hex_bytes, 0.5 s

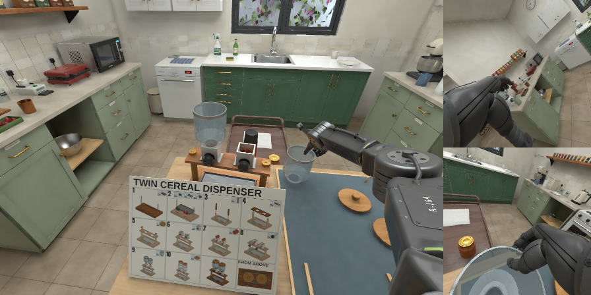R 361 512 672, -22 93 31, 82 1 57, 13, tips 13 26 104, 18 50 106, 3 52 105, -10 52 102, -23 54 91. L -505 204 264, -28 86 42, 47 51 -73, 81, tips 13 26 94, 17 -104 94, 3 -105 96, -10 -105 93, -25 -101 75. Base. Head -23 36. Camera 656, 0 59 81, 100 0 0

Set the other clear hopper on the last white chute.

800800800800800800FFF7F68598018007B980280079C8028007A28027FC7A3801800800800800800800000800800800800800800800800800800800800800800800800800800800800
